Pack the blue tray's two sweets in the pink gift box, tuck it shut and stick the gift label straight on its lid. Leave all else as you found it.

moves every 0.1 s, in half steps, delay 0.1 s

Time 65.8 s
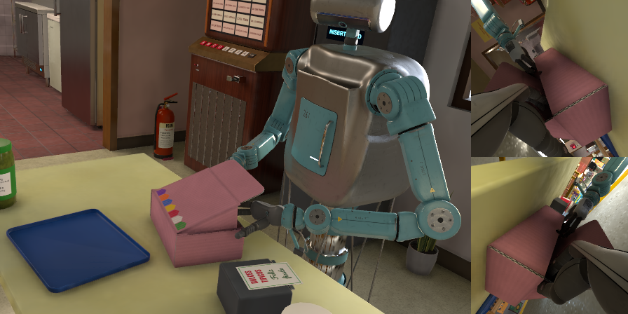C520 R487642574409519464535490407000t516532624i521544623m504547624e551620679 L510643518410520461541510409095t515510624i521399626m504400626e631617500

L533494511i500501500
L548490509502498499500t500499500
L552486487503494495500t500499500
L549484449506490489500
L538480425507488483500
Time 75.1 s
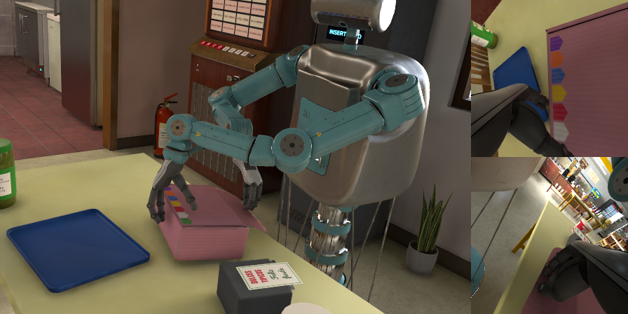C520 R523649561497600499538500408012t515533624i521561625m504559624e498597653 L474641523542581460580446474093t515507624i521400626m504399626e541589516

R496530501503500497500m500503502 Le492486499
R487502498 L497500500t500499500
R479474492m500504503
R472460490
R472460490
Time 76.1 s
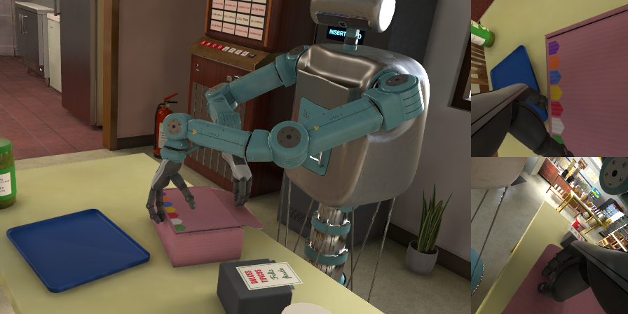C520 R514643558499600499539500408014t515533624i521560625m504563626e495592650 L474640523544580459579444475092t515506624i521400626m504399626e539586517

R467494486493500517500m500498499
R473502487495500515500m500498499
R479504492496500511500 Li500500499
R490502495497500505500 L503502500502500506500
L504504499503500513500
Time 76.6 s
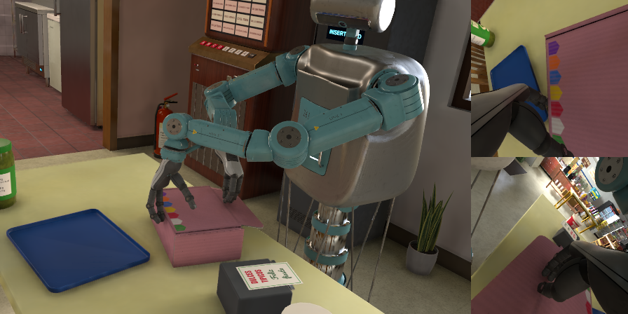C520 R506641554488599496538501408013t515533624i521560625m504561625e494590649 L474640523544580459579444475092t515506624i521400625m504399626e539586517

R500500500 L509506498506498516500
L509506498506500516500i500500501
R500502500500500503500 L506506498506500516500
R504502502498500504500 L506506498505500514500
R508502503497500505500 L506506498505500514500
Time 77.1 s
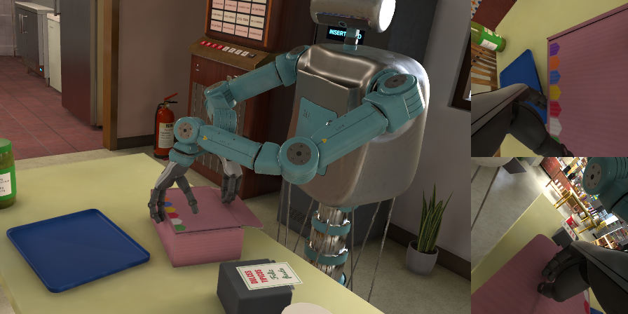C520 R506641554486599494538500408013t515533624i521560625m504561625e494591649 L475642522533587463585456473092t515506624i521399625m504399626e546594509

R514500507497500508500e499500508 L506506500505500514500
R525496510495500512500 L504504499502500511500
R529486515493500517500 L504502499502500509500
R520464523493500519500 Li501501500
R499442530492500521500
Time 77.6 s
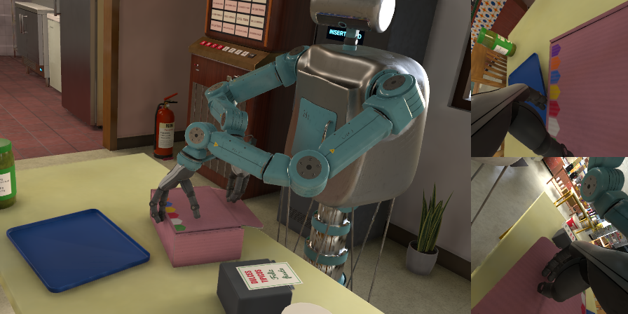C520 R511639557475596490538500408013t515533624i521560625m504561625e495591654 L476643522522591466590467472092t515506624i521399625m504399626e552599504

R465436530493500517500
R437446528496500511500
R422480515
R423512500498500501500 L500500500
R455528497 L496494498i500501500
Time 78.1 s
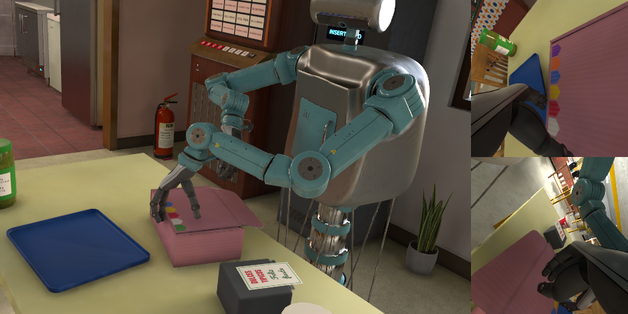C520 R500628563465593486538500408013t515533624i521560625m504561625e492584661 L476643522522591466590467472092t515506624i521400625m504399626e552599504

R490528501 L492484494
R504520502 L494468490
R503512500 L495458488i500499500
L498468491
hold
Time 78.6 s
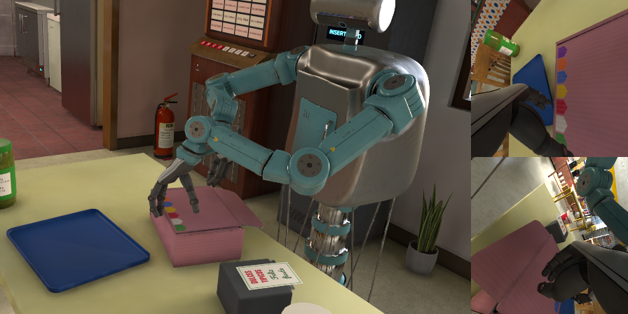C520 R494633563465593486538500408013t515533624i521560625m504561625e493585662 L474637520522591466590467472092t515506624i521400625m504399626e551597504

hold
hold
R523504499 L496504501498500494500
R547508496500500503500 L493508504497500487500
R570514495 L488512508494500478500
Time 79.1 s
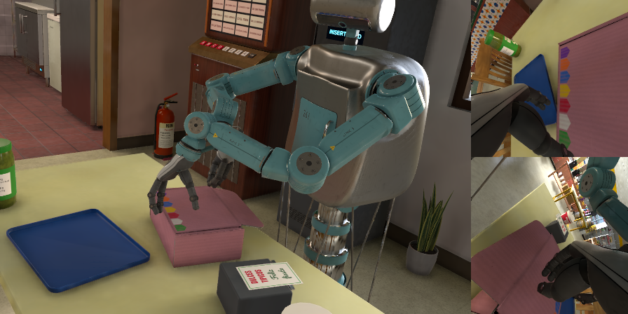C520 R496634562465593486538500408013t515533624i521560625m504561625e494586662 L474636520524591465590466472092t515506624i521400625m504399626e549595504

R581518493498500504500 L488514511492500473500
R581524493 L492516512490500474500e454452548
R575530495 L495516510492500478500e465454542
R562538499498500501500 L500512506495500486500e480468526
R549548502 L504508505e492490507
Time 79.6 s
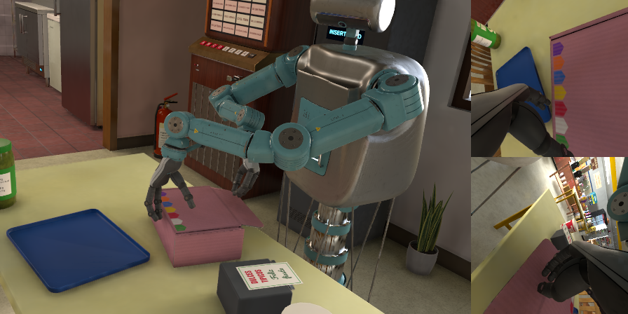C520 R517640561463591485538500408013t515533624i521560625m504561625e501599657 L473640522543580459579444475092t515506624i521400625m504399626e538584516

R528550502 Le502500496
R508550501
R496548498
R492546497
R489542496
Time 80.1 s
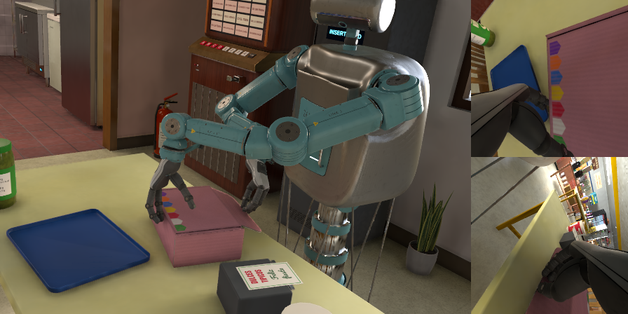C520 R522651561462591484538500408012t515533624i521560625m504561625e505604658 L473640522544580459579443475092t515506624i521400625m504399626e538583516

R486540496 L500500500
R483536496
R480532496m500503503
R480526496m499504503
R482522497m499506504
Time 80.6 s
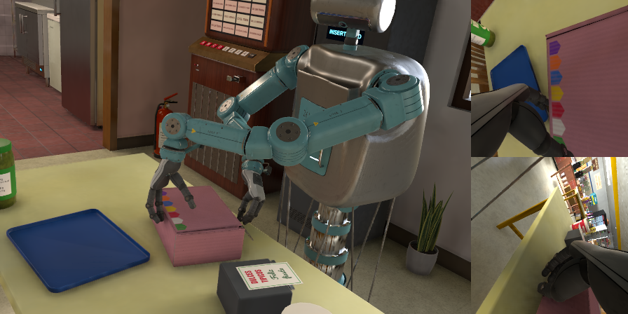C520 R519660559462591483539499408011t515533624i521560625m504557623e507606657 L473640523544580459579444475092t515506624i521399625m504399626e538584516

R489508496
R493502498 Li501503501
hold
hold
R493494498 Li501504501
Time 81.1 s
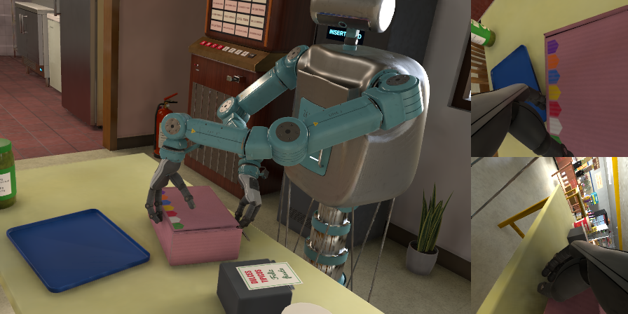C520 R518663559462591484539500408012t515533624i521560625m504561626e507606657 L473640523544580459579444475093t515506624i521398625m504399626e538584516

R490488495m500502500e488488492 L501500502500502497500
R485478492 L500500500499502496500e493486504
R481470490 L500500503499500496500i502505501e493484504
R479466492500502500500 L500500503499500496500e494486505
R479464492 Li502506501e494488508
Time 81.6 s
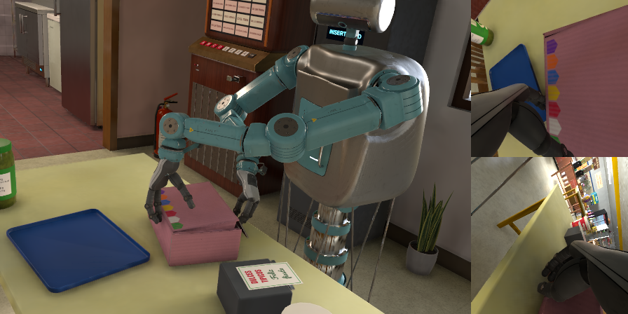C520 R516658558463591484538500408013t515533624i521560625m504562626e504604656 L473640523546578458578442476093t515506624i520398625m504399626e537581516

R479464492 L501498502i503506501
R479464492m499500500 L501498502500500497500
R481464493
R481462493 L500500500500502497500
R481462493m500500499 Li502504502
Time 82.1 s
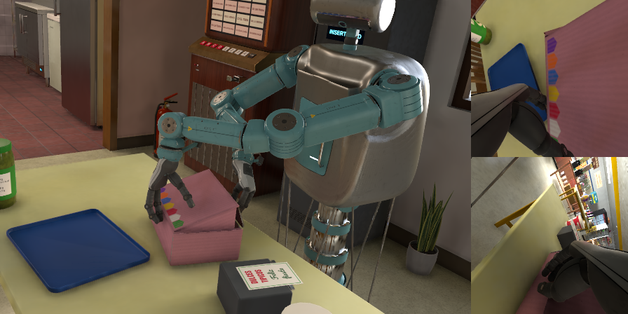C520 R511650556463591485538500408013t515533624i521560625m504562626e500599654 L473640523547577458577440477092t515506624i522400625m504399626e536579518

R479464492m500500499 Li501504502
R475472490503500495500
R472478490505500488500
R475482490508502479500m500500501
R482484492512502474500
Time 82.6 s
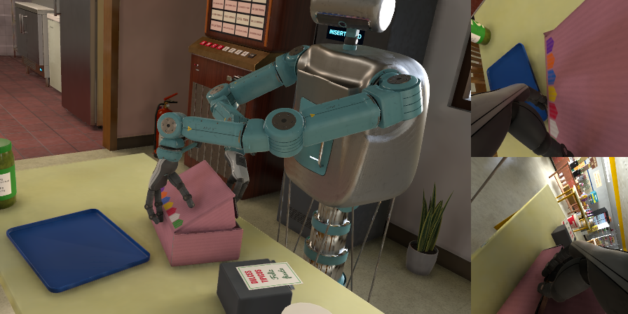C520 R507643554468594487538500408012t515533624i521560625m504561625e496593652 L473640522547577458576440476092t515506624i522400626m504399626e536579519

R486486493510500472500 Li500504500
R490488495507500478500
R493490498 Li500503500
R496494498502500496500
L501498502i501502501
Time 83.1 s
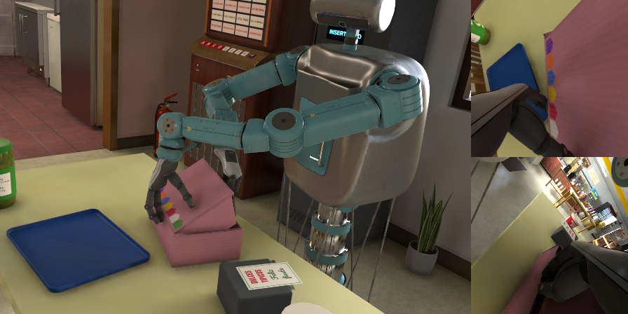C520 R505641554485599494538500408012t515533624i521560625m504561626e492588649 L473640522548577457576440476091t515506624i521401625m504399626e536579519

hold
Li501502501
hold
R499498498500502500500 L500500500503500503500
R497500497500502497500 L504502499504500510500
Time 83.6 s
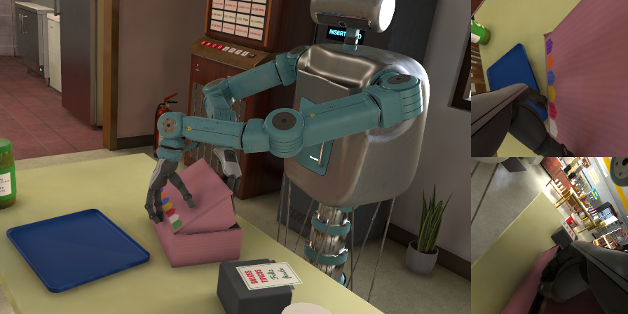C520 R505641553485599494538500407012t515533624i521560625m504561625e492588649 L473640523547578458577441476092t515506624i521399626m504399626e536579518

L507504499505500514500
R499500498502500499500 L509504498503500513500i501503500e521520455
L507506499505500512500
L507508496506500513500
Rm500500499 L509510495506500516500t503498501
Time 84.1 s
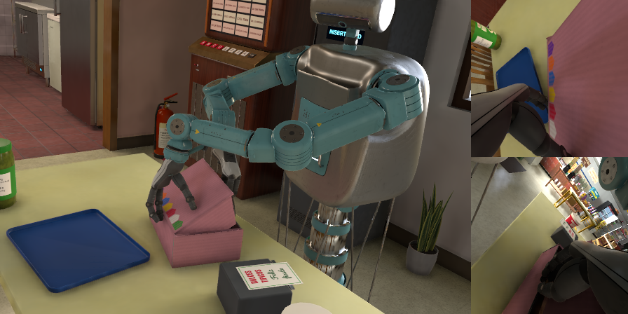C520 R505641553487599495538500407013t515533624i521560625m504561626e492588648 L473640523538583460583450474093t513509623i521401625m504399626e540584509

R502498499498500501500 L510512496506500516500
R504500502497500505500 L509510498506502516500t503497501i501501500
R510502505497500508500m499499500 L509510498506500516500
R517498507496500511500 L507510496505500514500t502497501i501500501
R528492510495500515500 L507510496505502512500t501496501
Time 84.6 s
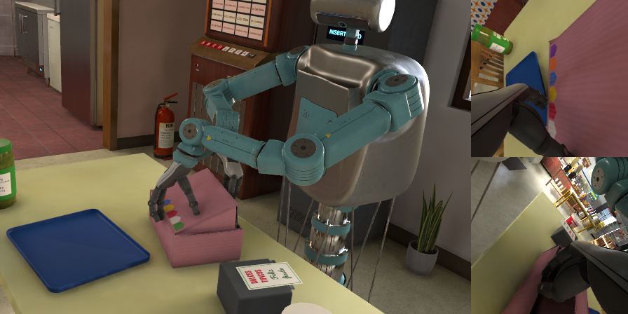C520 R506641554483598493538500407012t515533624i521560625m504561625e493589649 L475642522527589464589463473093t516508624i521401625m504399626e547589501

R524476519492502518500 L505508496504502507500
R512452526490500519500m501500500 L503506497
R484438530492500518500 L502506499501500502500
R453440531496500514500
R429464522499500508500 Lt499496501
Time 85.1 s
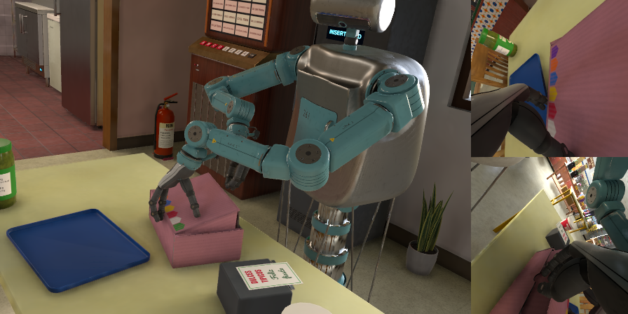C520 R505629560466593486537500407012t515533624i521560625m504560625e492585658 L475642522523591466590467472093t516508624i521399626m504399626e549591498

R419496507 Li501503500
R436520497 L499502496
R472530498 L496496493
R500526500 L494480490
R507518502i500501500 L494460487t500499500
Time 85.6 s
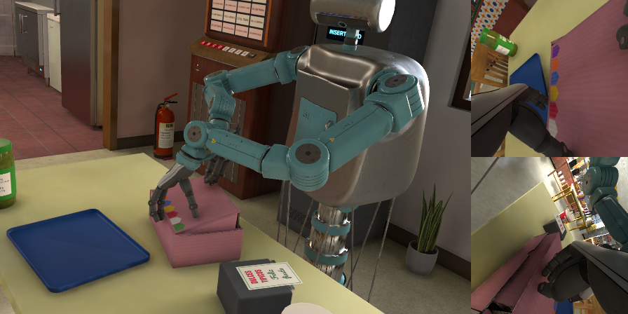C520 R493632561465593486538500407012t515533624i521560625m504560625e492583660 L475642521523591466590467472089t515505625i522401625m504399626e549591498

R504508502 L496460490t500502500i499499500
L498478494i499498500
R501502502
hold
hold
R503510500 L502494490i500503500m500502500
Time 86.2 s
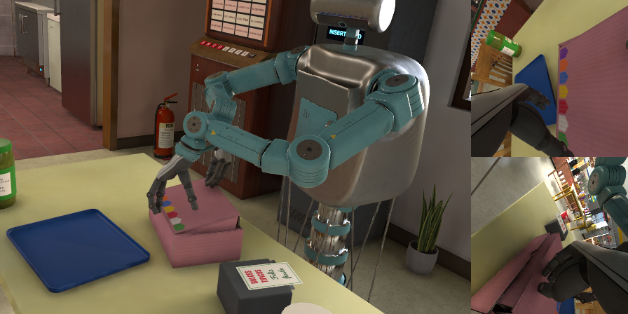C520 R493633561465593486537500407012t515533624i521560625m504560625e492584661 L474636520522591466590467471092t515506625i521400625m504399626e549588497

R504518502i500501501e501502502 L509486476t500494500i500508500m500508500
R507528502 L521478460500498500500t500490500i500511500m500511500
R507534502 L533476450503496503500t500491499i500511500m500511500
R508534501 L547480448506490510500t500492499i500511500m500512500
R506528500 L561486452509486519500t500491500i500511500m500512500
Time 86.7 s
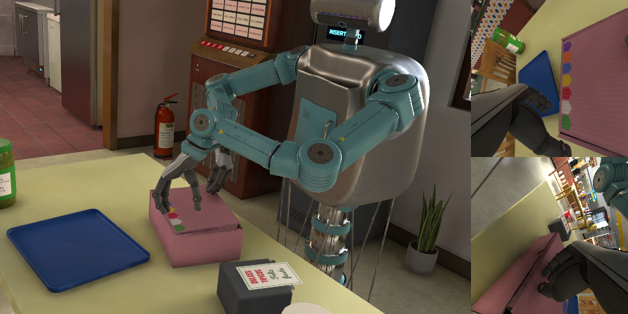C520 R495640562465593486537500407012t515533624i521560626m504560625e494587661 L480631510520593469592471474066t515495625i521414626m504413626e557588487

R503522500i501502500 L569492458512482526500t500489500i500511500m500512500
R500514500 L573498462514482528500t500489500i500512500m500512500e611518435
R500508500 L576500465514482528500t500490500i500512500m500512500
R501504502500500500500 L577500467512480529500t500490500i500506500m500506500
R500498503 L577500467512480532500t500490500i500505500m500505500
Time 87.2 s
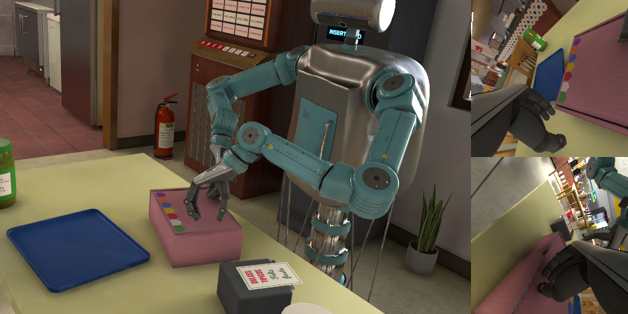C520 R495643562465593486538500407012t515533624i521560625m504560625e494588661 L497630501502598480599495486036t515481625i521431626m504430626e579592473

R498488501 L577502467511482533500t500495499i500506499m500503499
R494470500502500499500 L579502466509482532500t500499500i500502500m500502500
R486456496503500495500i500499500 L580502467506482532500t500498499i500501499m500501499
R469458492505500488500 L580502467505482533500t501490498i500505499m500503499
R450466488507500481500 L579502466505484533500t500498500i500499500m500499500
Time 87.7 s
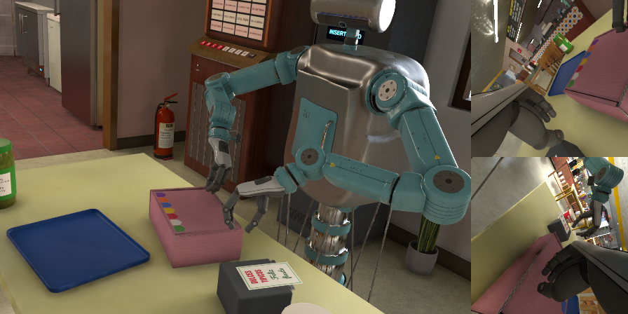C520 R493636562468594487538500407013t515533624i522561626m504560625e493585661 L516630492475596486597526504024t515474624i521435625m504434625e613588465

R434476486510500475500 L577504467505484533500m500499501e583414491
R426482482512500474500 L576506468504484531500e556410491
R426486482510500472500 L576506471501486531500e528412489
R430486484510500472500 L576506471499486533500
R444490488510500478500 L574506472499486533500
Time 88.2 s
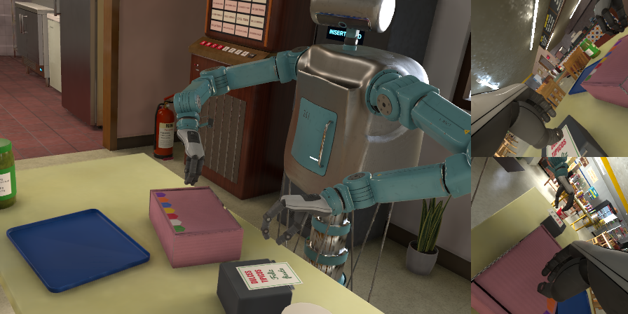C520 R477631558490599496538500407012t515533624i522561626m504560625e488578651 L536630484450585483584552517024t515472624i521434625m504433626e632566463

R461494492505500485500 L571510472499486533500
R480496496503500492500 L558518476498488528500
R493498498 L544526483499492520500
L525528492498494510500
L510524496
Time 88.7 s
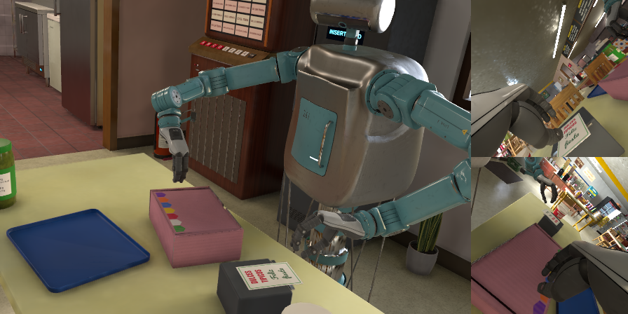C520 R470630557500600500538500408012t515533624i522561626m504560625e487577642 L550634478433571477567571523024t515472624i521434625m504433626e635564463

L502516499
L499506498500500500500
L500502500
L500500500
hold
L500502500
